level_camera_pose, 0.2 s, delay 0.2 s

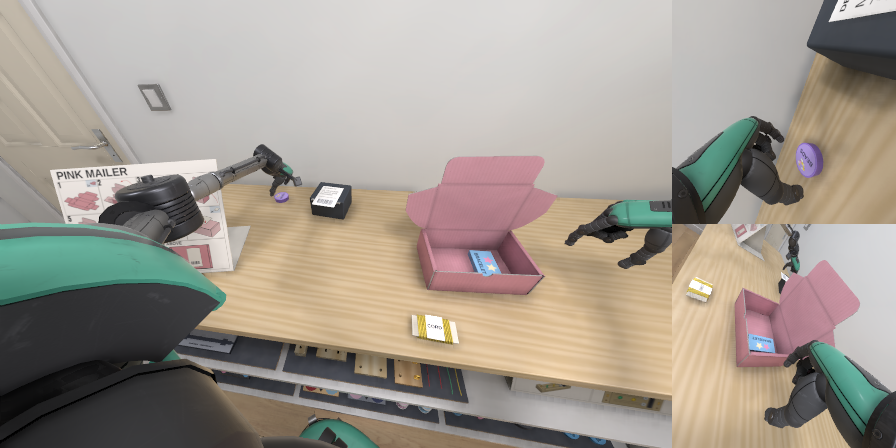R 505 358 303, -4 99 10, -75 -9 65, 46, tips 15 5 125, 15 89 126, 6 43 74, -10 41 66, -21 39 59. L -239 443 743, -44 87 22, -43 0 -90, 48, tips 15 -3 124, 15 -90 125, 6 -43 75, -10 -40 66, -21 -39 59. Base. Head 35 37. Camera 495, -3 65 76, 100 5 0
R626589326496599510425491565046t500500500i500500500m500500500r500500500l500500500 L440611436456587522457500410048t500500500i500500500m500500500r500500500l500500500 B500500500 E500500

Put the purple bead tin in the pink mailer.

Rm500501499l500500499 L440620435456587522457500410048l499500500 E499500
